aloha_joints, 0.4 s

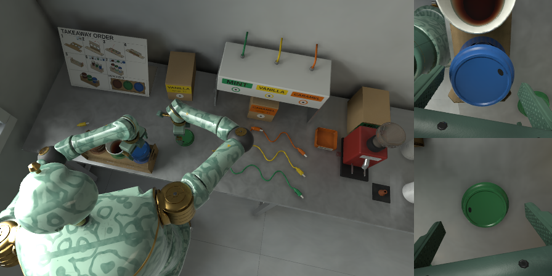R joints 75 60 -90 106 -131 91 -53, 432 -305 84, 0 1 -100, 96 -27 0, 110. L joints 71 -7 -77 86 111 -130 3, 371 -108 152, 0 1 -100, 75 -66 -1, 101. Torso joints 372. Base. Camera -87 -286 1277, 36 -10 -93, -23 -97 1
[1.233, -0.130, -1.352, 1.504, 1.930, -2.262, 0.060, 0.92, 1.318, 1.039, -1.576, 1.853, -2.294, 1.582, -0.923, 1.00, 0.372, 0.000, 0.000, 0.000]

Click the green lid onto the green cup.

[1.361, -0.013, -1.293, 1.553, 2.111, -2.329, 0.051, 0.92, 1.318, 1.036, -1.577, 1.852, -2.294, 1.583, -0.922, 1.00, 0.372, 0.000, 0.000, 0.000]
